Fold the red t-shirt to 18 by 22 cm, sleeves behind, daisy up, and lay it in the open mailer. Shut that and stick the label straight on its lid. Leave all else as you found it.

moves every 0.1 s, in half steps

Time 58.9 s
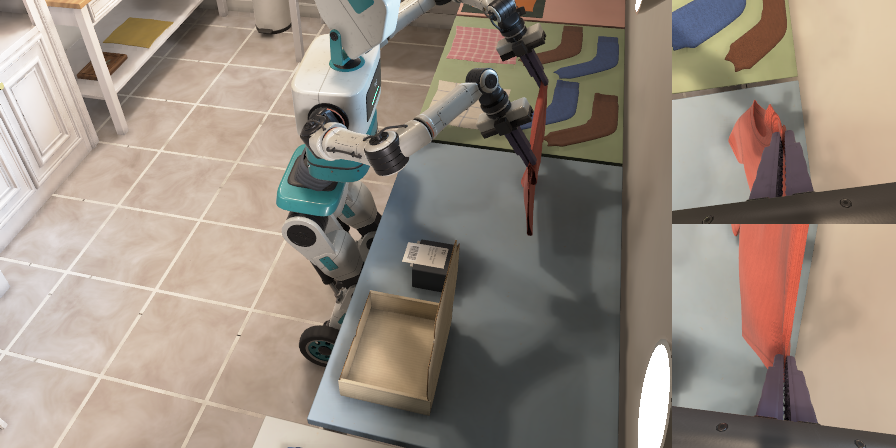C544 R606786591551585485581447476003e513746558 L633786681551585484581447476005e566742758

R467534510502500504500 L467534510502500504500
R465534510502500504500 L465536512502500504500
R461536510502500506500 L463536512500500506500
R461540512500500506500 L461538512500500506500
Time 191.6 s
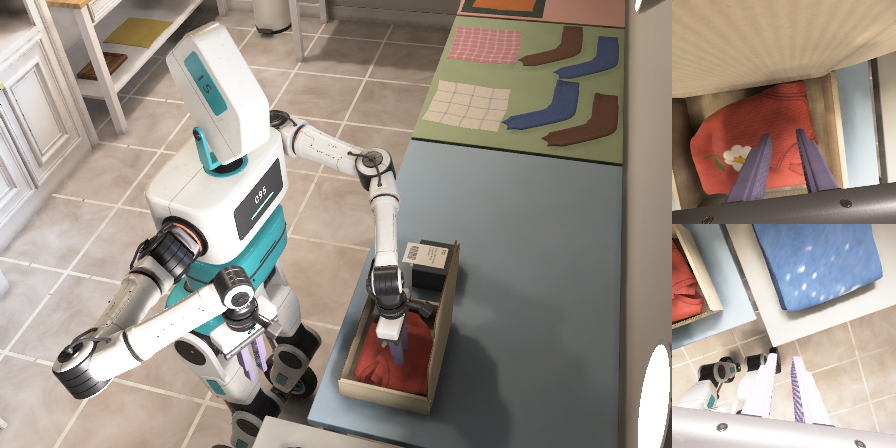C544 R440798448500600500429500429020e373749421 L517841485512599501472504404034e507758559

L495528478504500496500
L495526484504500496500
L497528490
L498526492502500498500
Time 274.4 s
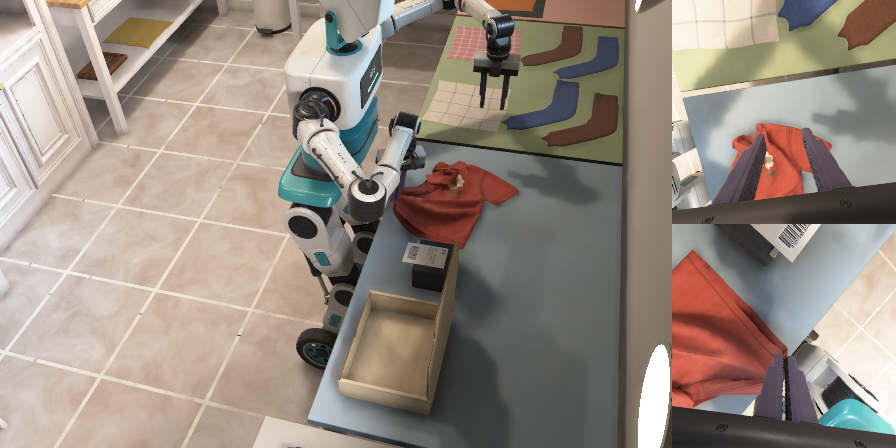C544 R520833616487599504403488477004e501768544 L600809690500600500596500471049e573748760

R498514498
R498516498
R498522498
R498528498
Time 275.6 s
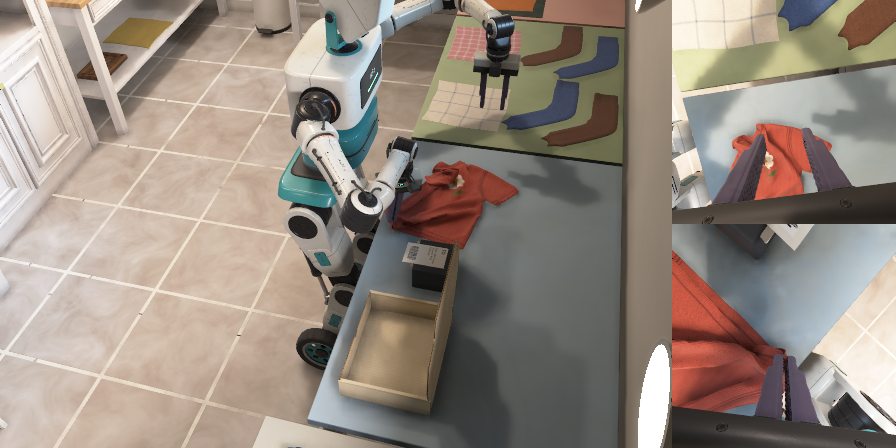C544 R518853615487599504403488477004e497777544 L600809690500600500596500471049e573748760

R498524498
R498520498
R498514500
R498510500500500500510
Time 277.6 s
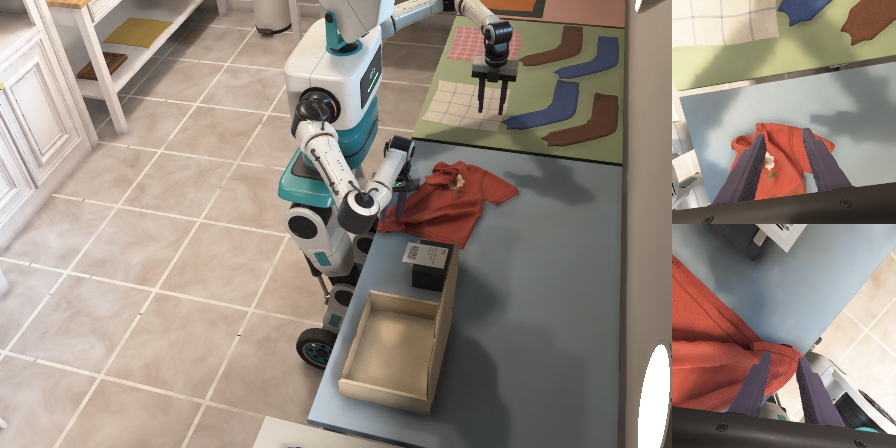C544 R517851614488599504403489478036e495776543 L599813689500600500595500470049e574750759

R502470498498502498500 L496520494500502500500
R504470498500502498500 L494524494
R504474496500506498500 L494526492
R510476493498508498504 L494526492500502500497
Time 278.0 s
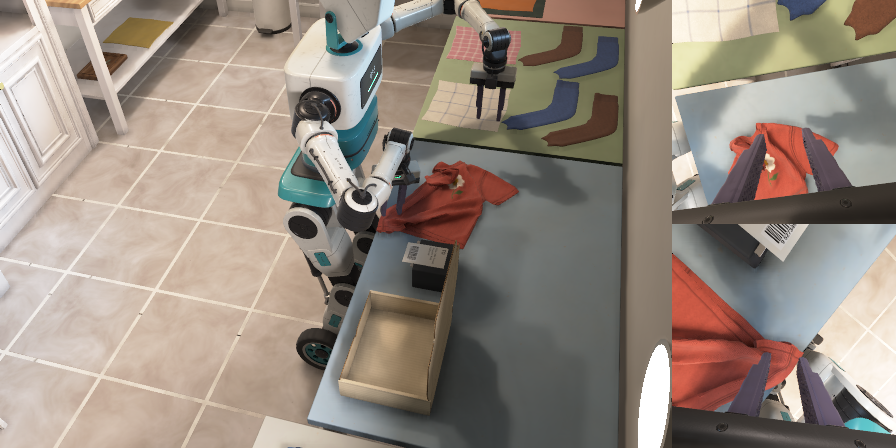C544 R517844614490599503402491481036e495773542 L598818688500600500595500469049e574752759

R521478487498512496500 L492528493
R537480482498514496506e500482498 L492530493500502500500
R549482477498516496500e504480500 L491530491
R559484474498516496503 L491532491500502500500
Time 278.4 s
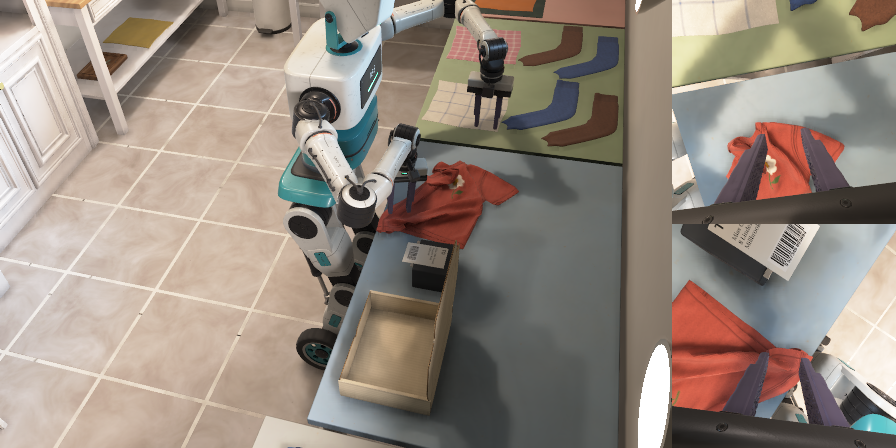C544 R525839610493600502401494492042e495769542 L595825686500600500595501468046e575755757

R560486472498518496500 L494532492
R558490472496516496500 L494530492498502500500
R553496477496516496500 L491528491
R545500481498516496503 L492526493500502500500
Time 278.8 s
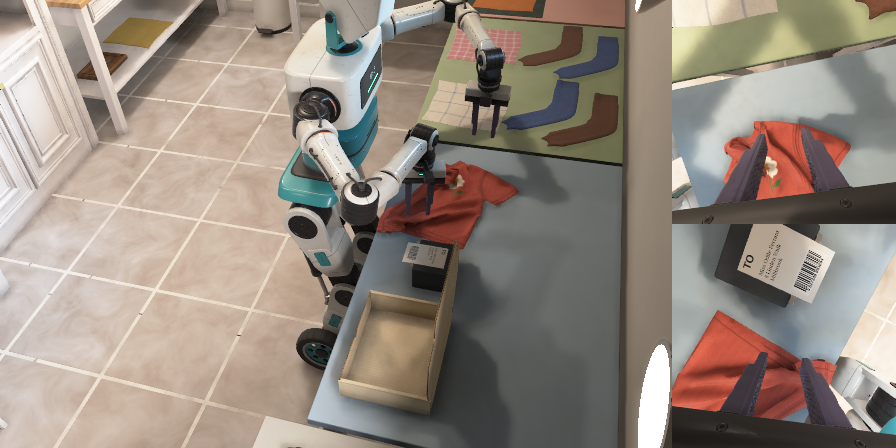C544 R537837604496600501400496505045e497768542 L594832684500600500594500467046e576758756

R537504484500516496500 L492526493
R533508484500514496500 L494524492500502500500
R529512486498512496500 L496520494
R525514490498512496500 L496518494
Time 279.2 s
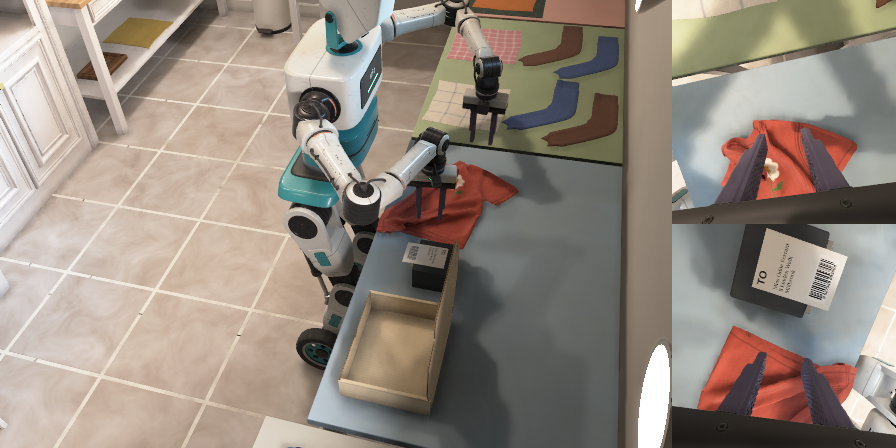C544 R545839601498600501401498515048e498769543 L592837682499600500594501465046e576760755

R520514493500510498500 L496516496e502500496
R517512491500508498500 L496514496500502500500
R516512493498508498500 L496512496
R514510495498508498503 L496512496500500500497
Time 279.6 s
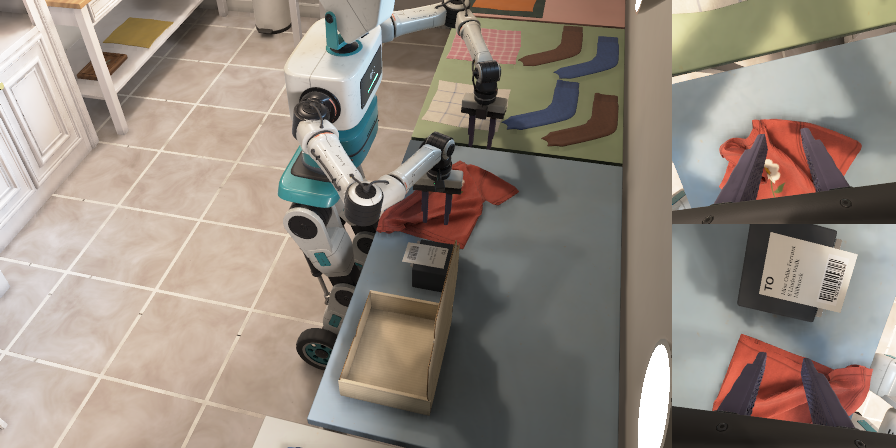C544 R549841599500600500403500522048e499770543 L591840681499600500593501464046e577761754

R512510495500506500500 L498510498
R508508496500504500500 L498508498
R504504498 L500504498500502500500
R502502500
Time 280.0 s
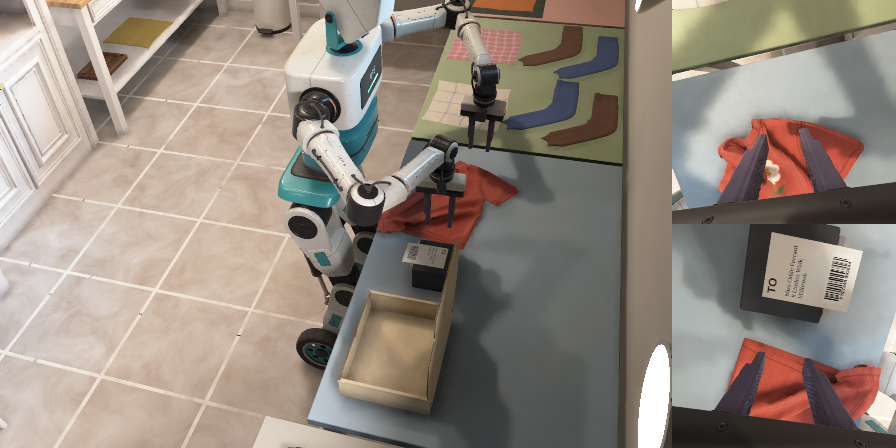C544 R551843598500600500403500526051e500771544 L591842681500600500593501464043e577762753

hold
R500500500
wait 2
R506506504 L500508498
R512514507500500500497 L498518496500498500500
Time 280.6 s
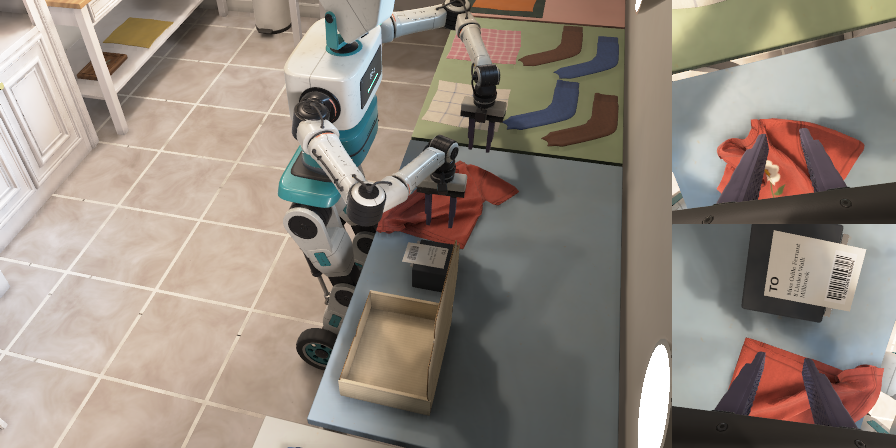C544 R552844599500600500403500526051e500771544 L591843680500600500593501464043e577762753

R517524511e517506509 L498526494
R519530513500498500500e519508511 L500530492
R523534515e523512515 L499538490500498498500
R525540514500496498500 L497544490500496500500
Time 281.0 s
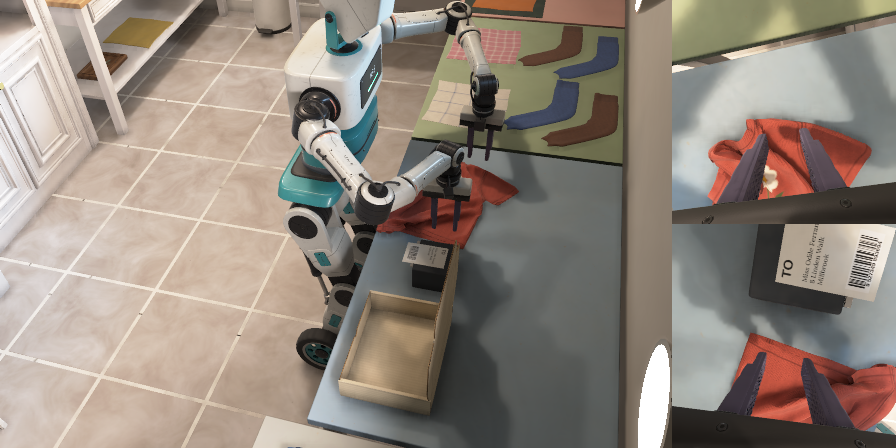C544 R556850601499600500403499525048e505773547 L591849679500600501594500465043e578765751

R521542513 L498546492
R517542511500498500500 L498544494500498500500
R511538509500498500497 L500540496498498498500
R506532508 L500534498
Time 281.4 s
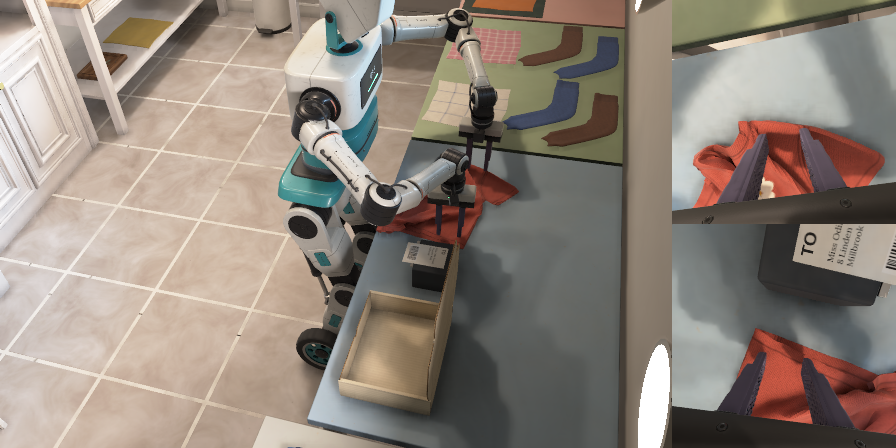C544 R559860604500600500403500522048e509778551 L590860678500600500594500467043e578770748

R502526504 L500526500
R502520502 L498520500
R502516502 L500514500500500500497
R500510500 L500510500500500500496
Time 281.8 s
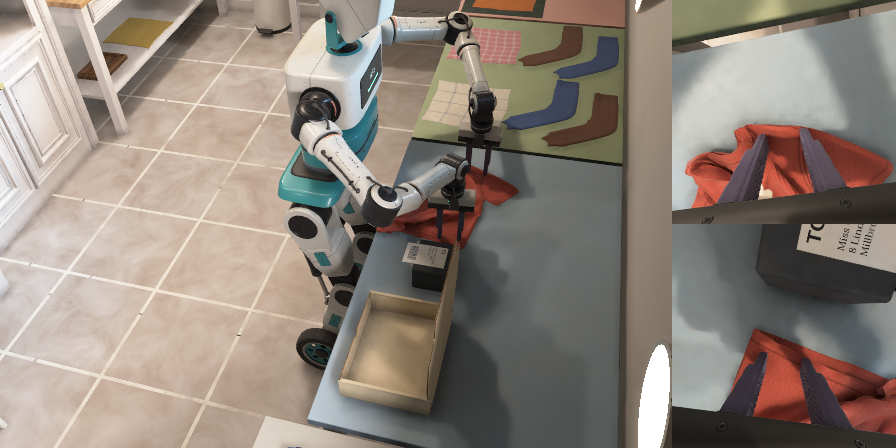C544 R560864605500600500403500522045e509780552 L590863678500600500595500467043e578772748

R500506500 L500506498500500500508
hold
hold
R500506500500500500493 L502504500500500500496
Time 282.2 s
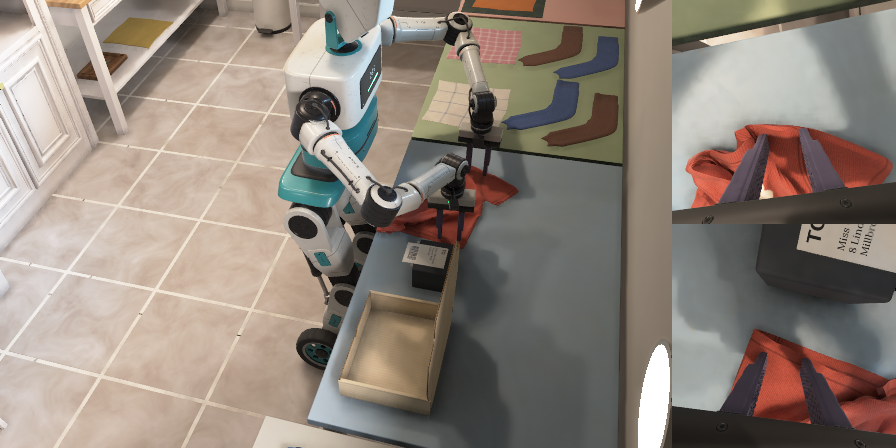C544 R560864605500600500403500522045e509780552 L590864677500600500595500467041e578773747

hold
hold
R500506500502500500504
hold
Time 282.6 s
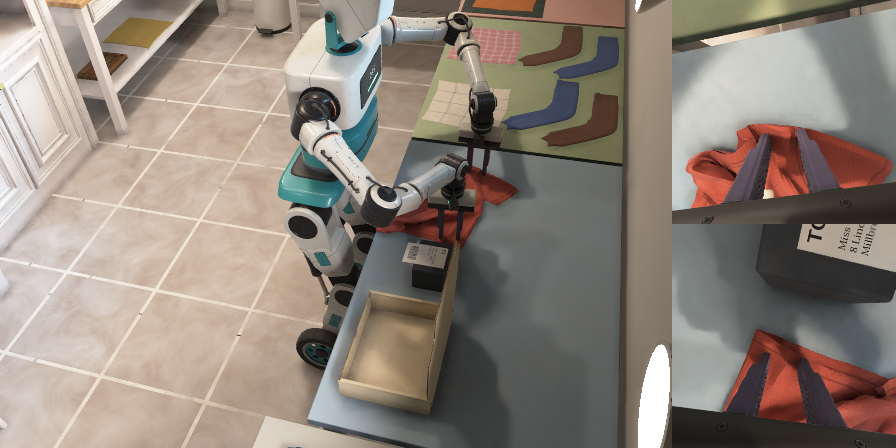C544 R560864605500600500403500522038e509780552 L590864677499600500594501467036e578773747

hold
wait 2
R500506498500500500492 L502504500500500498493
hold
hold
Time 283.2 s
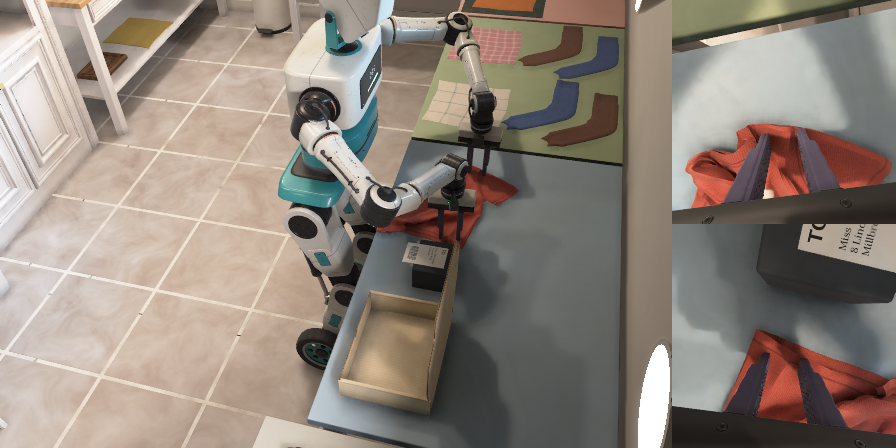C544 R560864605500600500402500522039e509780552 L590864677500600500594500467036e578773747

L502504500500500500504
hold
hold
hold
hold
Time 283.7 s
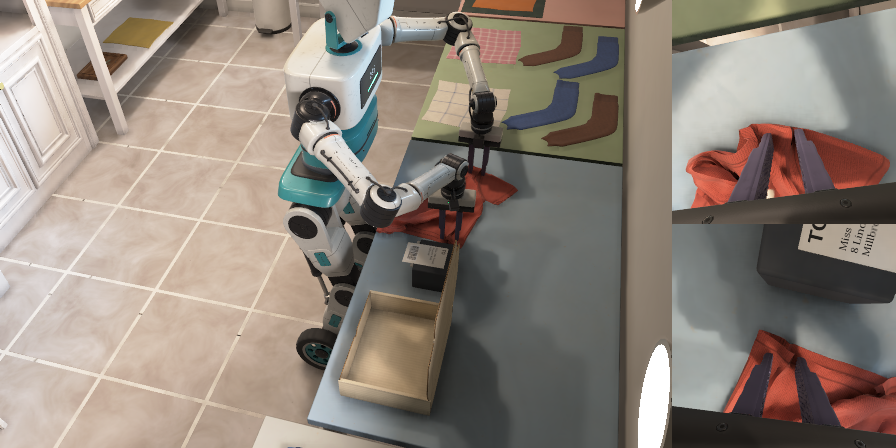C544 R560864605500600500402500522031e509780552 L590864677500600500594500467030e578773747

R500506498498500500493 L500504502500500500493
hold
L502504500
L502504500502500500504
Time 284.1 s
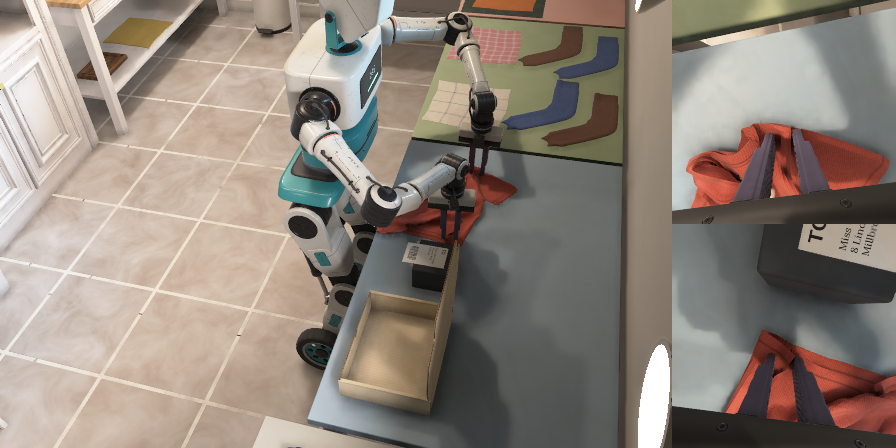C544 R560864605501600500402501522024e509780552 L590864677499600500594501467023e578773748

hold
hold
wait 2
R500506498500502502493 L500504500500500498493
hold
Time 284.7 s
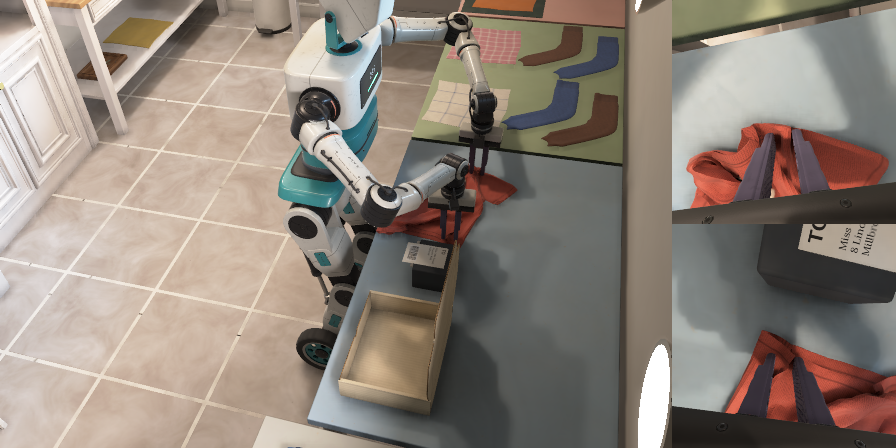C544 R560864605500600500403500523024e509780552 L590864677500600500594500467024e578773747

R502506498500500500500
hold
L502504502
hold
L502504500
R500506498500500500493 L502504500500500500494
hold
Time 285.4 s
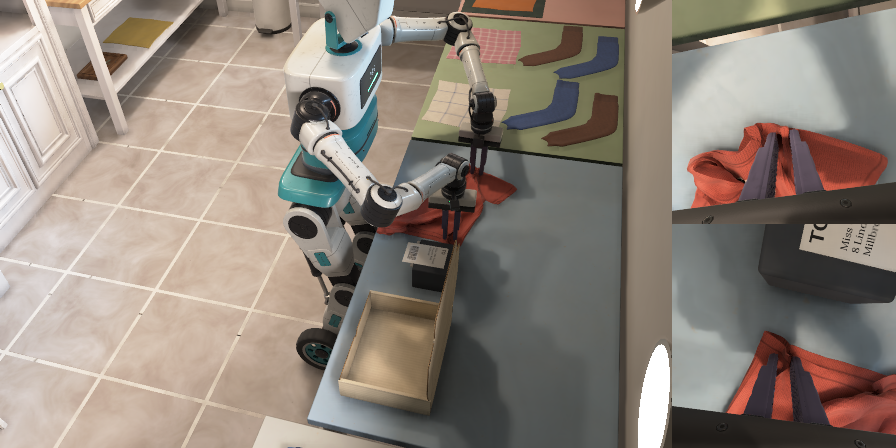C544 R560864605500600500403500522018e509780552 L590864677500600500594500467017e578773747

hold
R500506498500500500504
hold
hold
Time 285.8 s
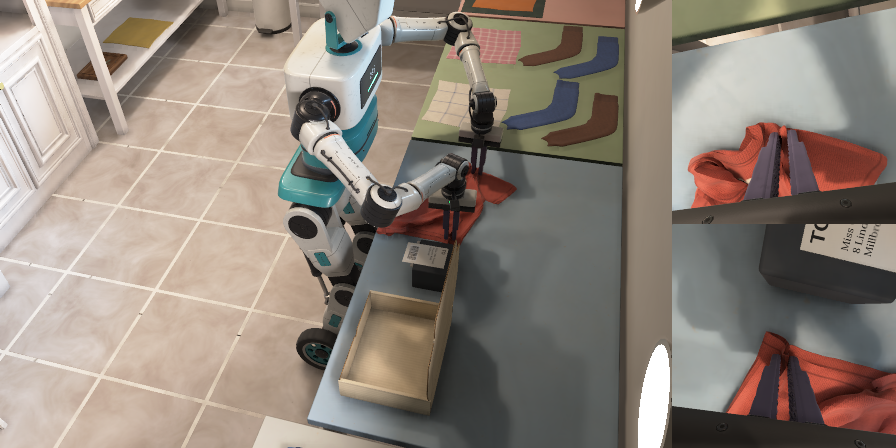C544 R561864605500600500402500522011e509780552 L590864677500600500594500467011e578773747

hold
R500506498
R500506498500500500494 L502504500500500500494
R500506498500500500494 L502504500500500500494
R500506498500502502494 L502504500500500500494
hold
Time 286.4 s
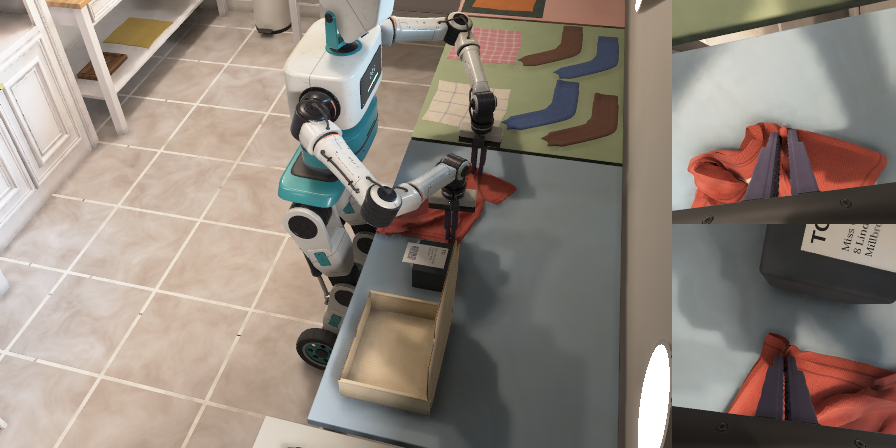C544 R561864604500600500403500522004e509780552 L591864677499600500594500467008e578773747

hold
L502504502
hold
hold
hold
hold
R500506498500500500500
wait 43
R500502498498500500500 L502500502
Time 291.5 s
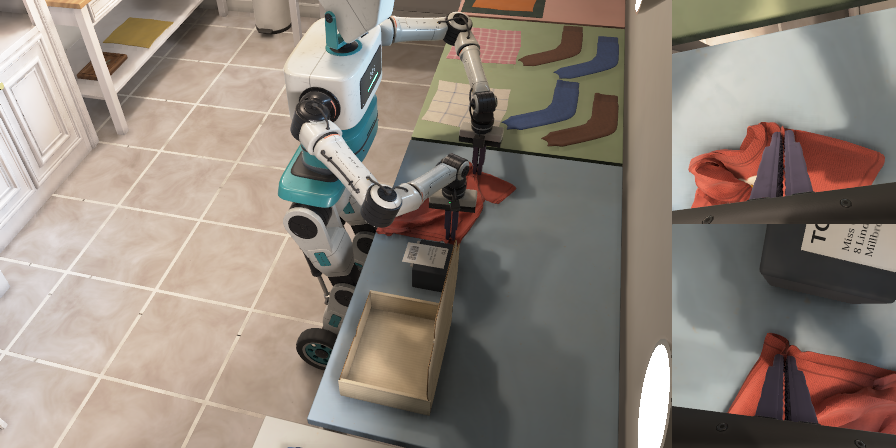C544 R561864604500600500403500522004e509780552 L591864677499600499594500467004e578773748

R502498498 L502496504502500498500
R502494498500500498500 L504494506
R502492498 L502492506500500498500
R502490498500498498500 L502488504
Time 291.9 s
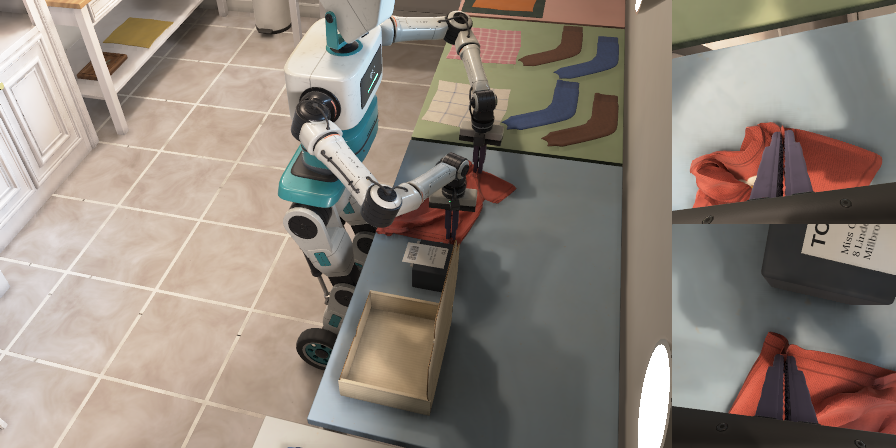C544 R561863604501600500403501522004e509780551 L591863678500600500594500467004e577772748

R504488498 L502488504500498498500
R504486498 L504486506500498498500
R504486498498500498500 L504486506500500498500
R504484500 L504484506
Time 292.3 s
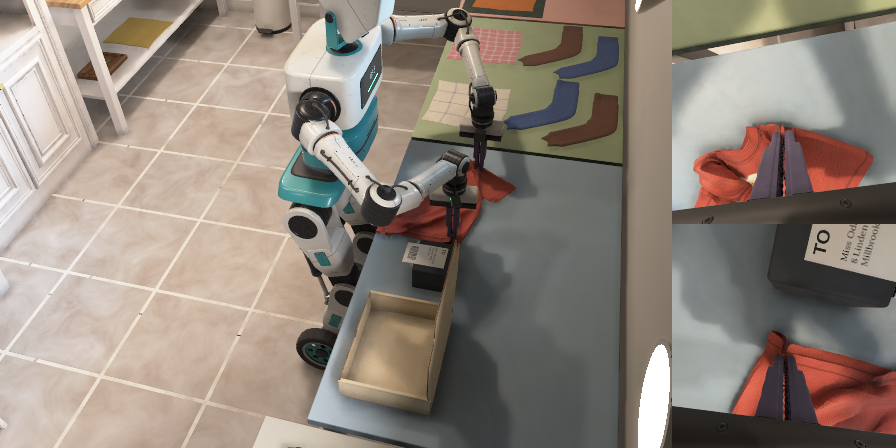C544 R562860604502600499402502521004e509778551 L592859679502600500595498468004e577770750

R506482498500498498500 L504482506500500498500
R508478498500498496500 L504480506498500496500
R508476498 L506478508
R508476496498498498500 L506474506500500498500
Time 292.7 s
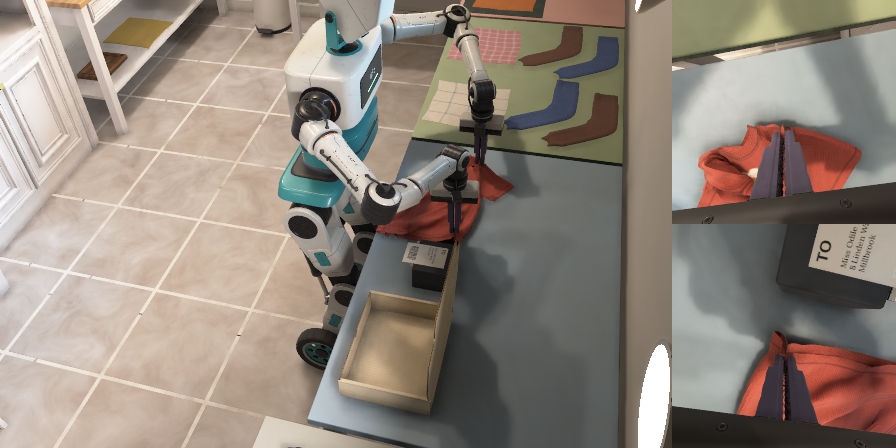C544 R563855603505600499402505520004e509776550 L593855681504600498594496467004e577768753

R510474495498498496500 L508472505500500496500
R512468495498498496500 L508468505500500496500
R514464495498498496500 L508464505498500494500
R516460495498498494500 L512460505498500494500
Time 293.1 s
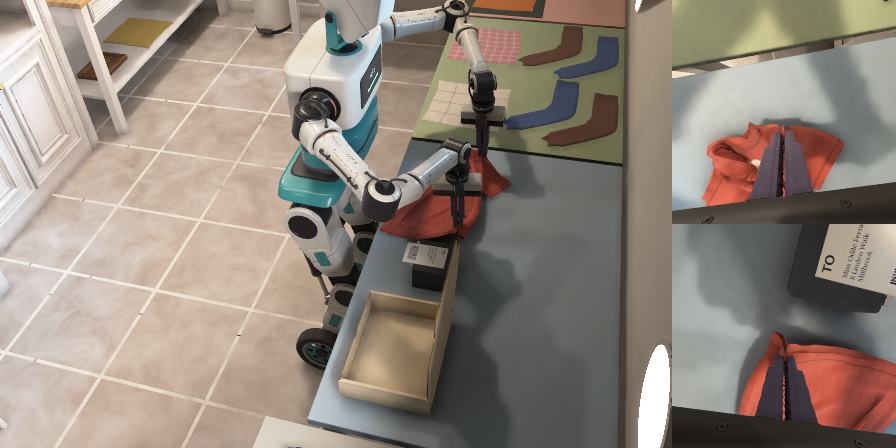C544 R566848602507600497402508519004e509773550 L595848682508600498594492468004e576765756

R518456493498498492500e500474494 L516456503498498492500e495474510
R522450493497498490500e502470496 L518450501498498492500e495472510
R526444492497498490500 L522446503498498492500e497476512
R530440492495498490500 L526440502497500490500e495472510
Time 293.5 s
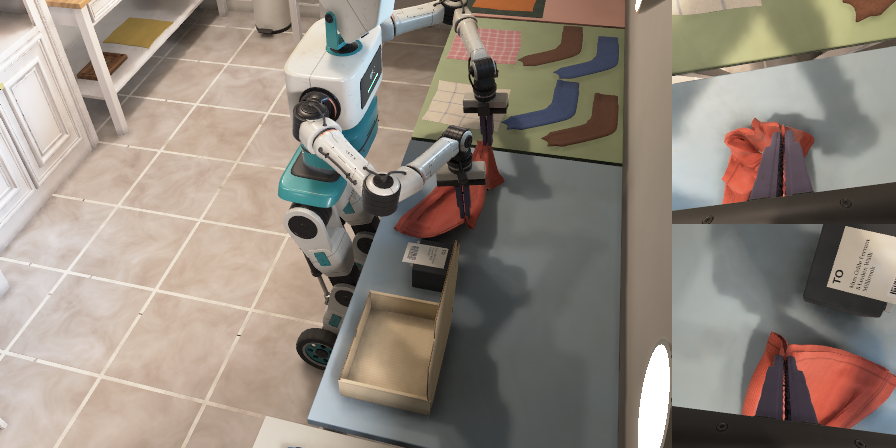C544 R570837601514599496403515517004e509767549 L599837682513599496594486469004e575760758

R532436492495496490500 L530436500497500490500
R533434490495496490500 L532432500497498490500
R537428488495498490500 L536430498497498490500
R539430490497498490500 L538430498497498488500
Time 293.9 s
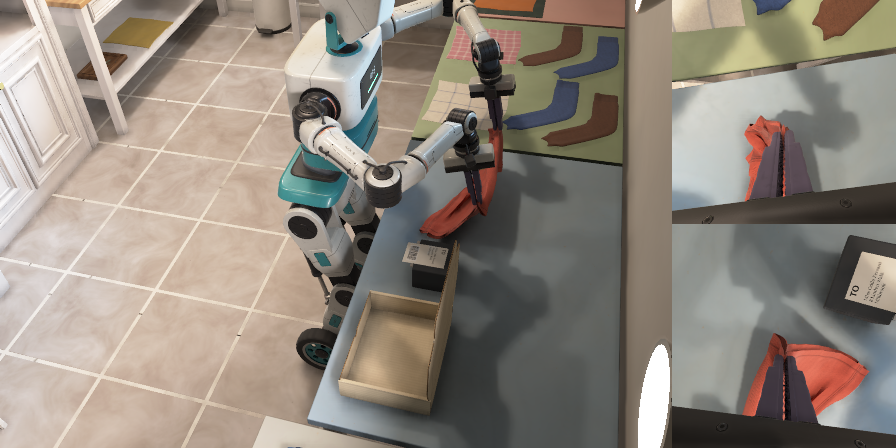C544 R578822599522597493404523514004e511762550 L606822682521598494593478470004e574753760

R541430489497498490500 L538430496495498488500
R541432487495498490500 L538432496495498490500
R541434487495498488500 L540434496497498490500
R539438488495498488500 L540438494497500488500
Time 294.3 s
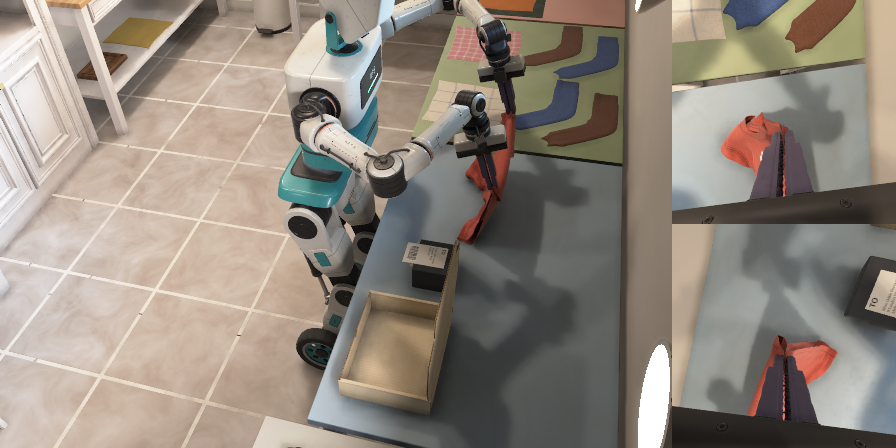C544 R587807596529595491405530512004e513756551 L614807682529595491591470472004e574748759

R539442488495498488500 L538442492497500488500
R539446490495498490500 L538444492497500488500
R541448487495498490500e511474511 L538448492497500490500
R541450487495498490500e509472511 L538450492497500490500
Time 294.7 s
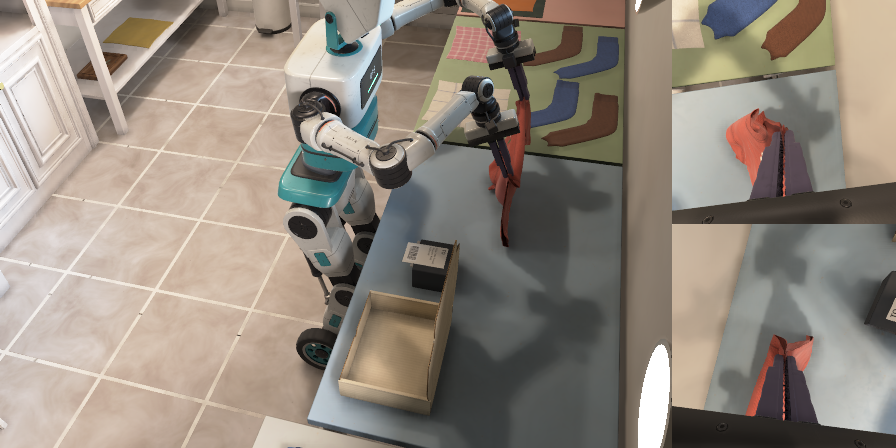C544 R596795594536592489408537509004e516750554 L623795680536593489588462473004e574744757

R539452488495500490500 L538454492497500490500
R537456488497500490500 L537456490497500490500
R537458488497498490500 L537458490497498490500
R537462488498498492500 L535462490498498492500
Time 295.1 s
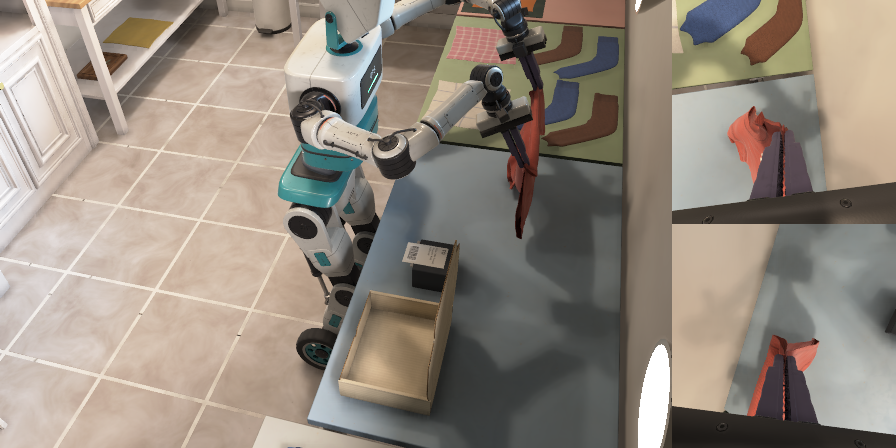C544 R604785591543589487410544508004e518746557 L631785678542590487586456474004e574741754

R535464490498500492500 L536464492498500492500
R533466490496500492500 L534466492498500492500
R531468490496500492500 L532470492498500492500
R529472490498500494500 L530472492498500492500
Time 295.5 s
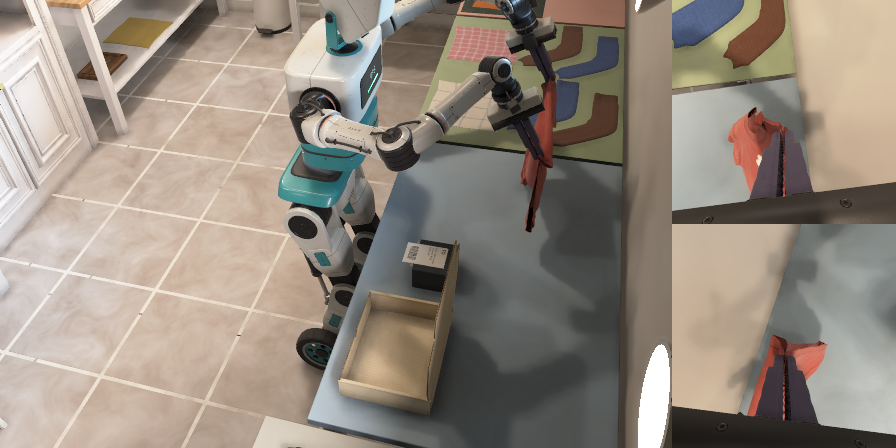C544 R612778589547587485413549506004e520743560 L638778676547587486583451475004e575739750

R527476490498500494500 L528474492498500492500
R526478492498498494500 L525476490498500494500
R524478493498498494500 L524478493500500494500
R524480493498500494500 L522480493500500494500e499486488
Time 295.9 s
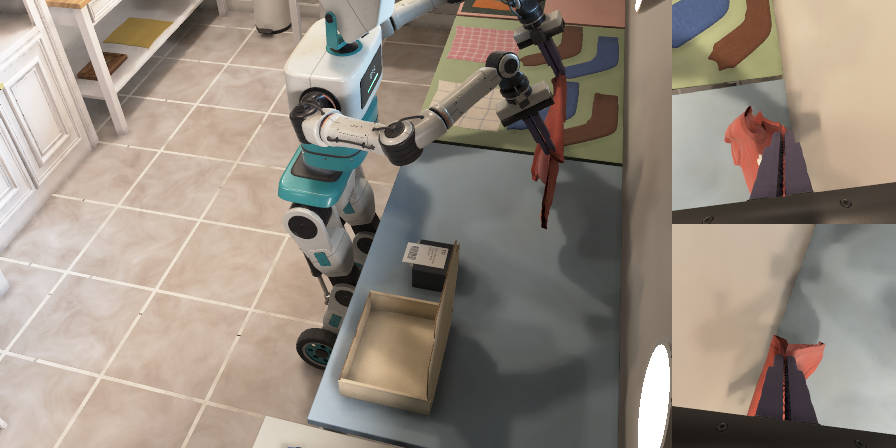C544 R617773587551585485415552505004e522741562 L644773674550585485581447475004e575737747

R522482493 L522482495
R518484495498500496500 L520484495498500496500
R518486495 L518488495498500496500
R516488495498500496500 L516488495500500496500
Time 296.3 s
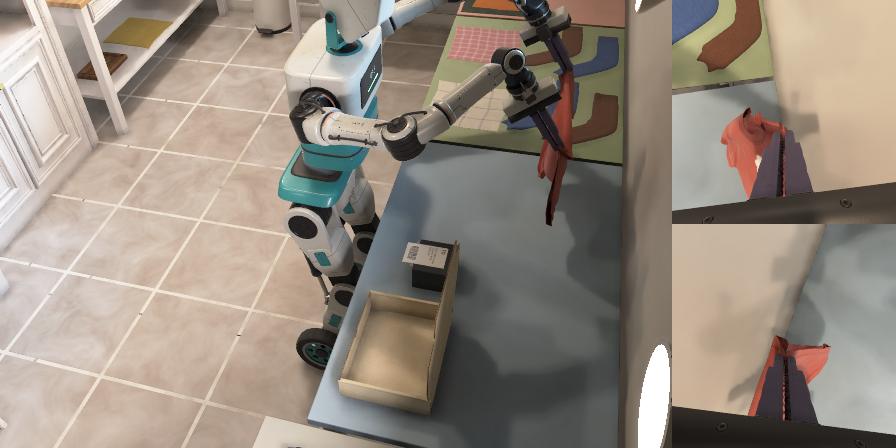C544 R622769586553583484416554504004e524740565 L648769673553583484580445476004e575735745

R516488495498500496500 L514488495500500496500
R514488495500500496500 L514488495
R512488495500500496500 L514488495498500496500
R508494498
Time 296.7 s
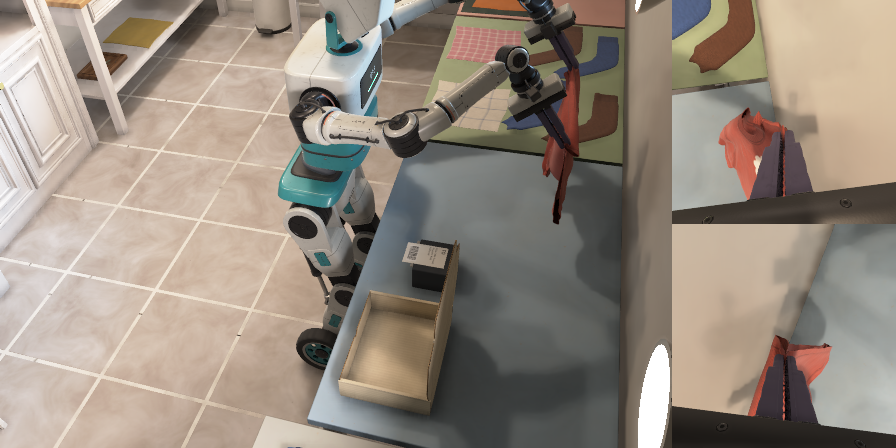C544 R625767585555582483417556504004e525739566 L651767672554582483579443476004e576735743

hold
hold
hold
hold
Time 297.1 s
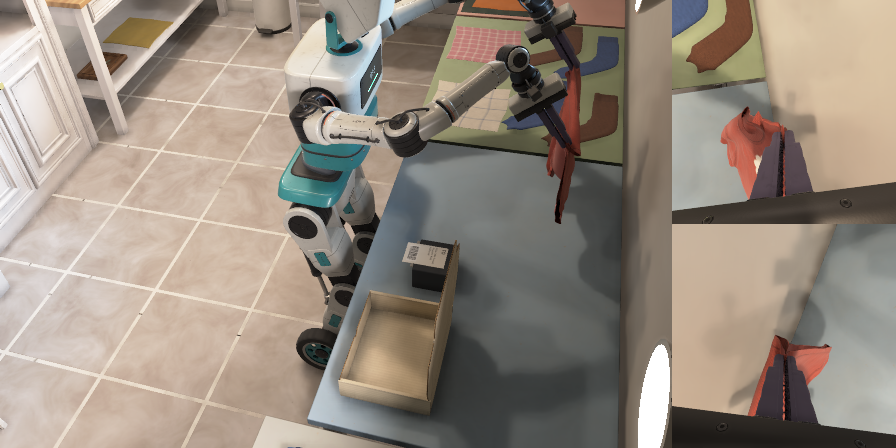C544 R625766585555582483417556504004e525739567 L652766672555582483578442476004e576735743

hold
hold
hold
hold
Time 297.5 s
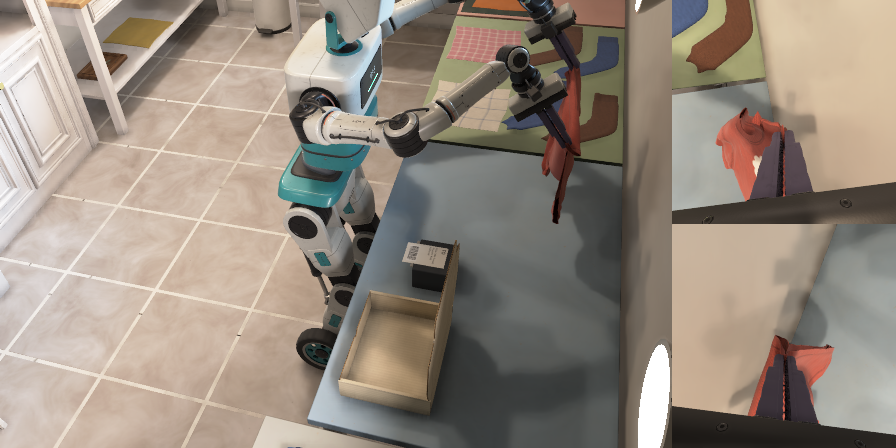C544 R625766585555582483417556504004e525739567 L652766672555582483578442476004e576735743

hold
hold
hold
hold
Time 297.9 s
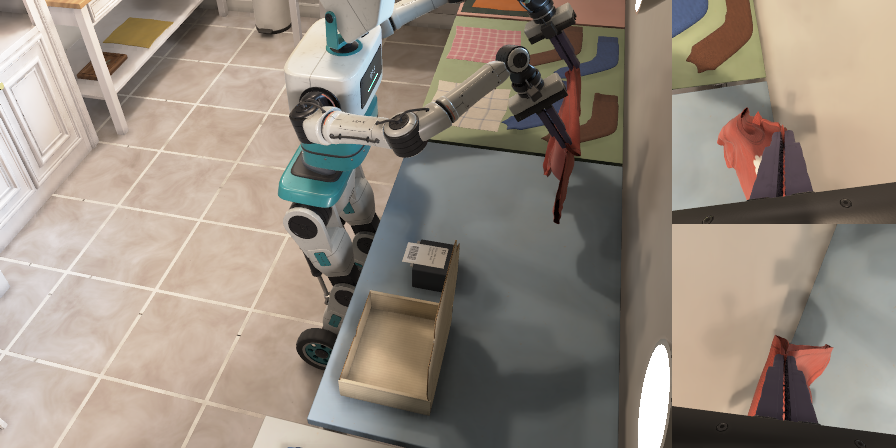C544 R625766585555582483417556504004e525739567 L651766672555582483578443476004e576735743

hold
hold
hold
R502502500 L502504500
R504508498 L504508498
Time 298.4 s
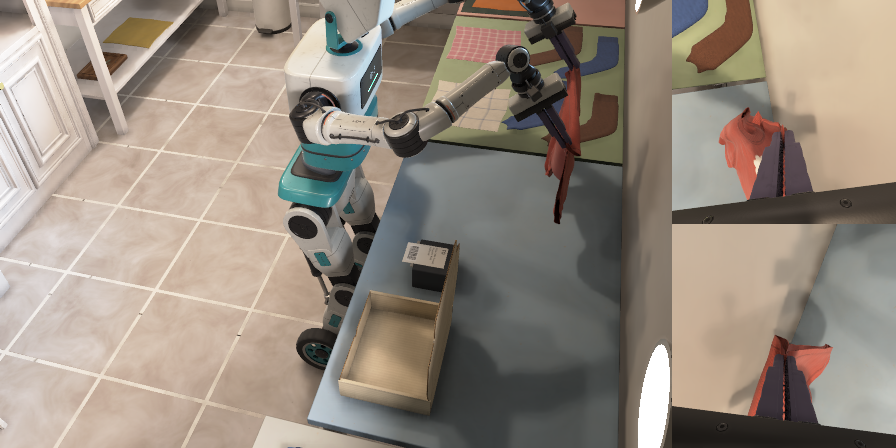C544 R625767585555582483418556504004e525739567 L652767672555582483578442476004e576735743

R506516498 L508516498
R508520498500500498500 L508520498500500498500
R510524497498500496500 L510524497
R510528495 L510526497500500496500
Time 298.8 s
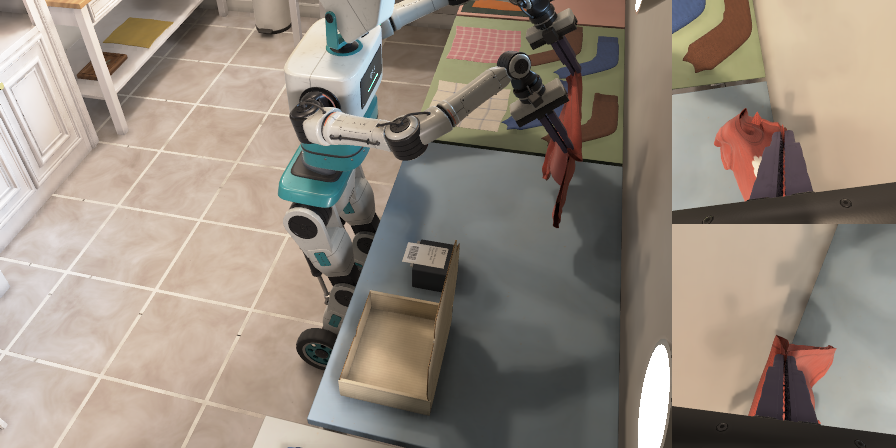C544 R627771584556581483418557503004e525741566 L653771671556581483578442476004e576737743

R510526497500500498500 L510526497
R508522498500500498500 L508522498498500498500
R504516498 L506516500498500498500
R502510498500500498500 L504510500
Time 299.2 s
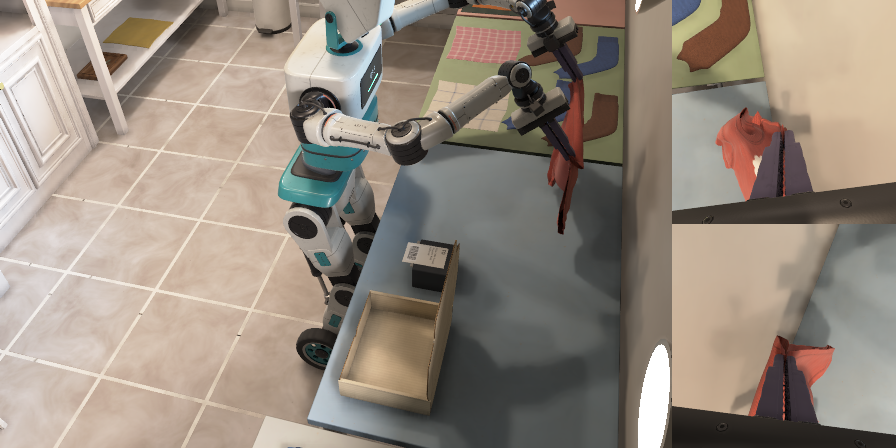C544 R629776584557580482419558503004e525744565 L655776670557580482577440477004e577740744

R496508500 L496508500
R490510503500500502500 L490510503
R486512505 L486512507502500502500
R486512505500500502500 L486512507502500504500
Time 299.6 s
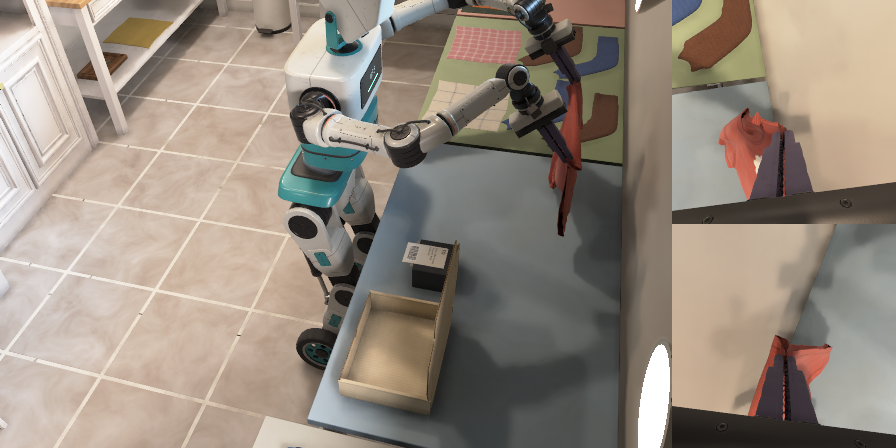C544 R627778584557580483419558503004e524745564 L654778671557580483577441476004e577740745

R484512503500500502500 L484512505
R482514503500500504500 L482514503500500502500
R482514505 L482514505500500504500
R482514507502500504500 L482514507
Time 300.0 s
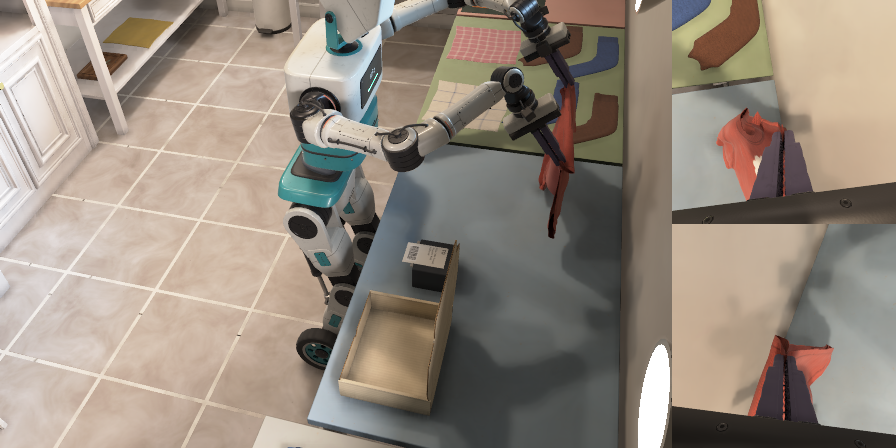C544 R623781585555581483418557503004e523746562 L650781672555582483578442476004e576741747

R480516505 L480516507502500504500
R478518507500500504500 L478518507502500504500
R476520507500500504500 L476518507502498504500
R474520508502500506500 L475520510502498504500
